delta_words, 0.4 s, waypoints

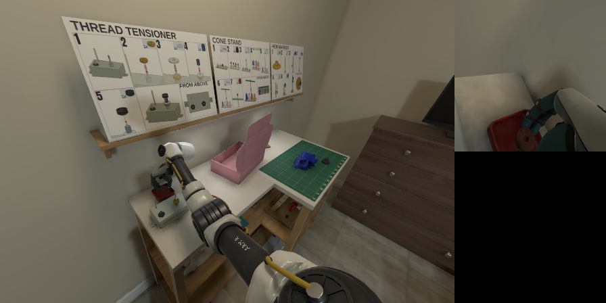R -254 560 574, 0 100 0, -99 0 12, 26, tips 15 24 125, 23 65 125, 6 65 126, -10 42 57, -22 41 52. Base. Head -48 28. Camera 601, 3 52 85, 100 -7 0

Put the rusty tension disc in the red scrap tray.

R left 2 down 19 away 2 ccw 1 close 15t501507499i499496499m500497499r500500501l501500501 B500500500 E501500
